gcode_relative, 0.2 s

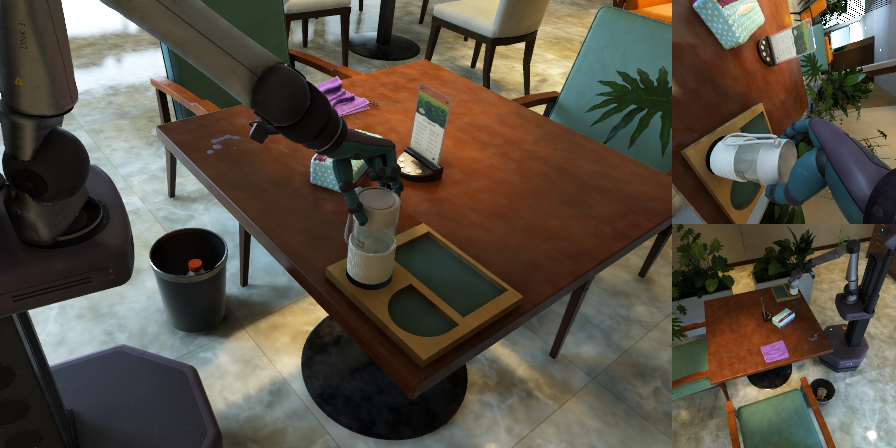R 492 -242 911, 22 -50 -84, 91 42 0, 63, tips 15 6 124, 24 85 125, 6 84 125, -10 43 56, -22 42 51. Base. Camera 86 -814 1402, 40 68 -61, 88 -46 7

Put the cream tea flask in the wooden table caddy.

G91 G1 X1.3 Y0.0 Z-7.5 A0.6 B-0.7 C0.0 S48.6
